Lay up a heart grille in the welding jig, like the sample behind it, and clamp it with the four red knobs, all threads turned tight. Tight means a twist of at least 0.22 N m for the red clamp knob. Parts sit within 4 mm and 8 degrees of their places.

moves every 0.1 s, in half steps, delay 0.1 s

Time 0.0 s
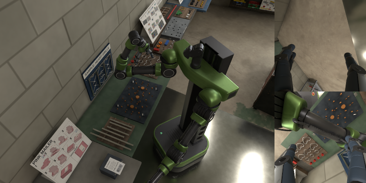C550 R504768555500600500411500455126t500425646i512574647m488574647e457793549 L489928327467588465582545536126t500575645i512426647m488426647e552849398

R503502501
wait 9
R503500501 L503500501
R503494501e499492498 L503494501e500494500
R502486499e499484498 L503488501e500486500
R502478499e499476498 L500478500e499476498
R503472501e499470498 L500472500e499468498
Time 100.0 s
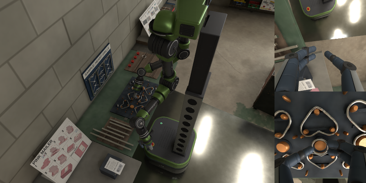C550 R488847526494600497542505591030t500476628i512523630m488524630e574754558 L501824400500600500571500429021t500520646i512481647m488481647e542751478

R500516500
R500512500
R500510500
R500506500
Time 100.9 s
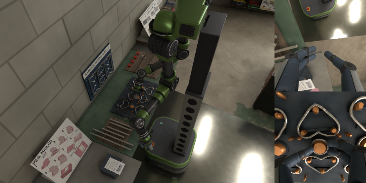C550 R488850526493600497542505591030t500476628i512523630m488524630e573754558 L501824400500600500571500429021t500520646i512481647m488481647e542751478

R500496500t500498500i500502500m500502500
R500490500t500497500i500503500m500503500
R500480500t500500499i500501500m500501500
R501464502t500497500i500505500m500504500
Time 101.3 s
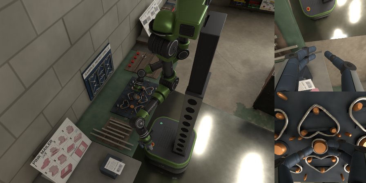C550 R488849526493600497542505591034t500474628i512525630m488525630e574754558 L501824400500600500571500429021t500520646i512481647m488481647e542751478

R503450507500502500500t500496501
R505450526500508500500
R507458549500518500500
R512476583501528497500
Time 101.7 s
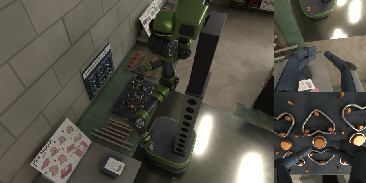C550 R488841528493600498543505590041t500470629i512529631m488529630e578754559 L501824400500600500571500429021t500520646i512481647m488481647e542751478

R514488612501538497500m500501501
R518498635501546497500
R519502647501552497500
R521502655501554497500
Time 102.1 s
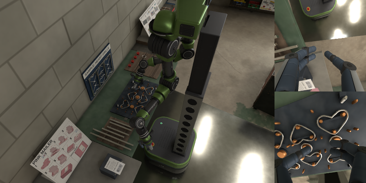C550 R490838545494600499561505579043t500470629i512530631m488530631e585753558 L501824400500600500571500429021t500520646i512481647m488481647e542751478

R522502657501554497500
R522502657503554497500
R522504657503554497500
R520504658503556497500
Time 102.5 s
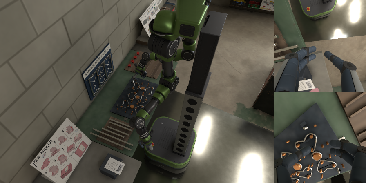C550 R494838572495600500583504556043t500470629i512530631m488530631e586753553 L501824400500600500571500429021t500520646i512481647m488481647e542751478

R520504658501556497500
R519502661501554497500
R521502660501554497500
R521502660501554497500
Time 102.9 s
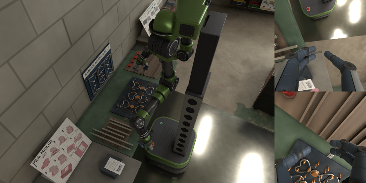C550 R497838600497600500597503526043t500470629i512530631m488530631e579754553 L501824400500600500571500429021t500520646i512481647m488481647e542751478

R521502660501556497500
R519502661501554497500
R518502659501554497500
R518502650501552497500
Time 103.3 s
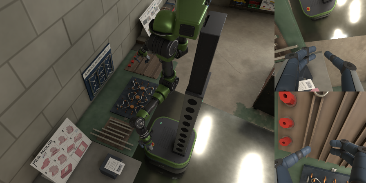C550 R501838627498600500600502493043t500470629i512530631m488530631e569754562 L501824400500600500571500429021t500520646i512481647m488481647e542751478

R517504637499548498500
R513514610499538498500
R511524581499528498500
R506530546
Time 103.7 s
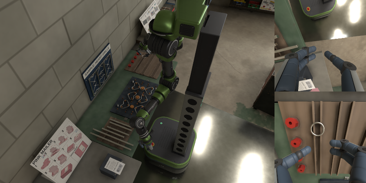C550 R504839652499600499594500465043t500470629i512530631m488530631e561752577 L501824401500600500571500429021t500520646i512481647m488481647e542751478

R504528522502508499500
R501518506
hold
hold
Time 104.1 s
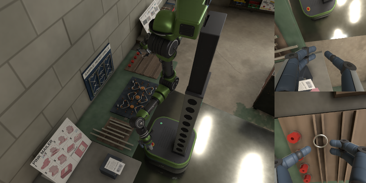C550 R504843658500600499591500458043t500470629i512530631m488530631e558750583 L501824401500600500571500429021t500520646i512481647m488481647e542751478

R502502499
hold
R502504499
R502508499
R504516500
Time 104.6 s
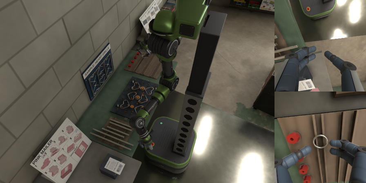C550 R505844658500600500591500458043t500470629i512530631m488530631e558750583 L501824401500600500571500429021t500520646i512481647m488481647e542751478

R505522502
R504526500
R503524501
R502522499t500504501i500496500m500495500
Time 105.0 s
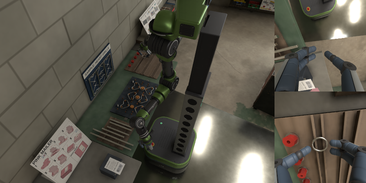C550 R505847658500600500591500458043t500470629i512530631m488530631e558749585 L501824401500600500571500429021t500520646i512481647m488481647e542751478

R502514499i500495500
R502510499t500505500i500495500m500495500
Rt500499500i500495500m500495500
Rt500501500i500499500m500499500
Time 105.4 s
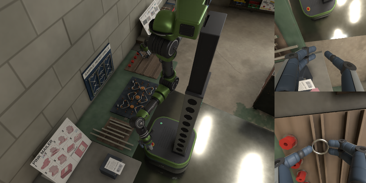C550 R505849658500600500591500458036t500473630i512526631m488526631e557748587 L501824401500600500571500429021t500520646i512481647m488481647e542751478

Rt500505498i500498499m500497498
hold
Ri500498499
R501504497
hold
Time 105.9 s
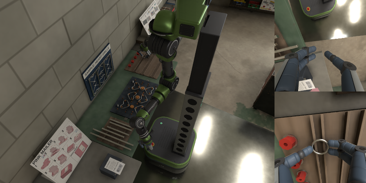C550 R505850658500600500591500458033t500475628i512525630m488525630e557748587 L501824401500600500571500429021t500520646i512481647m488481647e542751478

Rt500502500
hold
hold
hold
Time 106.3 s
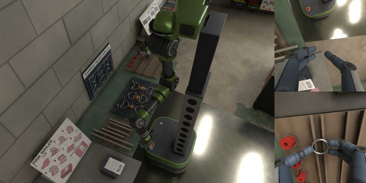C550 R505849658500600500591500458033t500475628i512525630m488525630e557748587 L501824401500600500571500429021t500520646i512481647m488481647e542751478

hold
R501504497
R501502497
hold
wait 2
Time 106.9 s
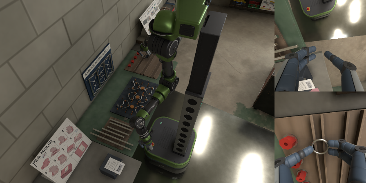C550 R505849658500600500591500458032t500475629i512525630m488525630e557749586 L501824401500600500571500429021t500520646i512481647m488481647e542751478

hold
R502502499
Rt500503500i500498500m500497500
hold
Rt500504498i500497499
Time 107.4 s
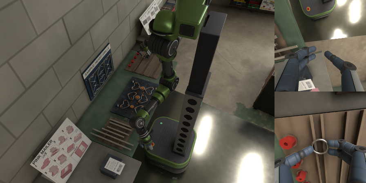C550 R505849658500600500591500458032t500476629i512525630m488524630e557749586 L501824401500600500571500429021t500520646i512481647m488481647e542751478

Rt500505498i500496499m500495499
hold
R499502498t500506498i500495498m500494498
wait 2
Rt500508497i500494498m500493498
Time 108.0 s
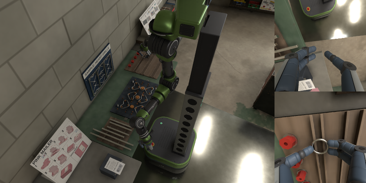C550 R505849658500600500591500458031t500476629i512524630m488524631e557749586 L501824401500600500571500429021t500520646i512481647m488481647e542751478

R502500499
hold
Rt500509496i500493498m500492497
Rt500510495i500493497
hold
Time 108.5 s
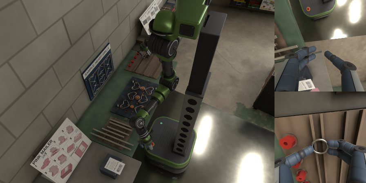C550 R505849658500600500591500458031t500476629i512524630m488524631e557749586 L501824401500600500571500429021t500520646i512481647m488481647e542751478

Rt500511494i500492497m500491496
hold
Rt500512494i500491497m500490496
R500500500
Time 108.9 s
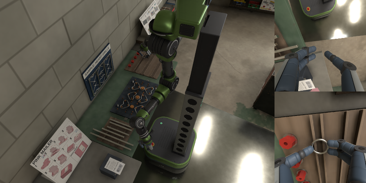C550 R505849658500600500591500458031t500476629i512524630m488524631e557749586 L501824401500600500571500429021t500520646i512481647m488481647e542751478

R500492500t500513493i500490496m500489495
R499482498
R498468486500496500500
R494458468501490502500
R490464434501482502500
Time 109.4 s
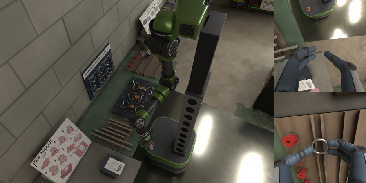C550 R505846658500600500591500458031t500476629i512524630m488524631e558750584 L501824401500600500571500429021t500520646i512481647m488481647e542751478

R485474406500474500500
R480488375500464500500
R475496355500458500500
R473502345501456502500
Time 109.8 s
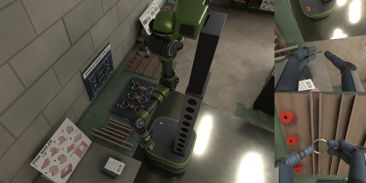C550 R502841643500600500596500472031t500476629i512524630m488524631e564753571 L501824401500600500571500429021t500520646i512481647m488481647e542751478

R472502343499454503500
R471502342499454503500
R471502342499454503500
R472504339498454501500
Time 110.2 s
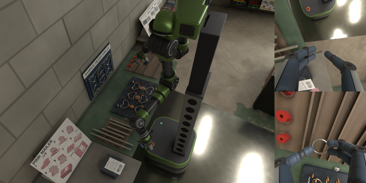C550 R497840616499600501600501499031t500476629i512524630m488524631e572754558 L501824400500600500571500429021t500520646i512481647m488481647e542751478

R473504341498454501500
R473504341496454502500
R471502342497454503500
R471502342496454502500
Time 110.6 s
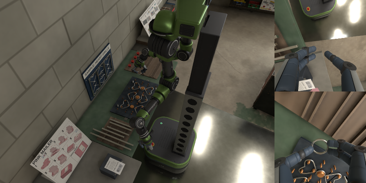C550 R492841588499600501596501527031t500476629i512524630m488524630e580754554 L501824400500600500571500429021t500520646i512481647m488481647e542751478

R468502341496454502500
R470504340496454502500
R470504340496454502500
R470502340496454502500
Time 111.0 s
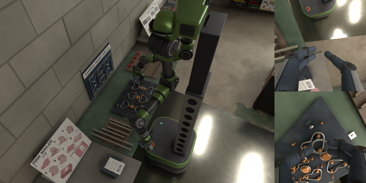C550 R487841560498600500585501552031t500476629i512524630m488524630e582754556 L501824400500600500571500429021t500520646i512481647m488481647e542751478

R468502341496454502500
R470502340496454502500
R468502341496456502500
R470502349496458502500
